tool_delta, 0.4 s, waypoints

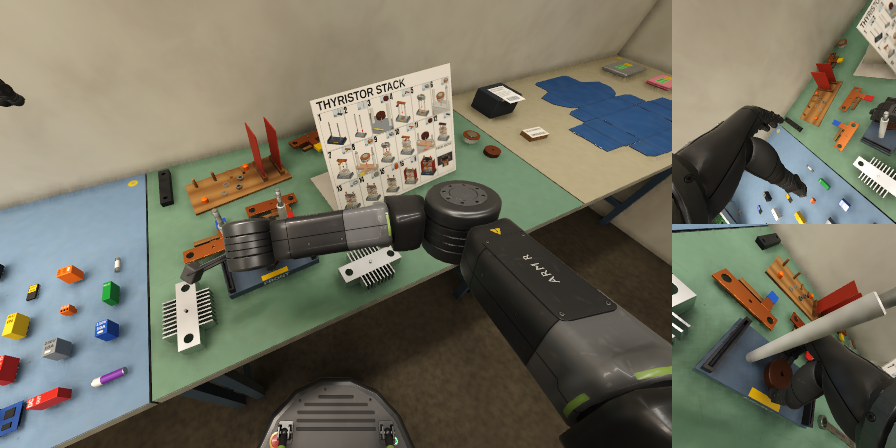R -157 518 317, 15 99 7, -44 0 90, 44, tips 15 14 125, 23 73 125, 6 73 125, -10 43 56, -22 42 51. L -403 160 265, 0 100 0, 0 0 -100, 96, tips 15 12 123, 21 -106 124, 4 -106 125, -13 -107 122, -28 -104 102. Base. Head 0 48. Camera 560, 0 79 62, 100 0 0

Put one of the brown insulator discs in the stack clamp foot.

R500500502500500500486t501516498i499493499m500493499r500499500l500500500 L500500500499500500500 B500500500 E501500
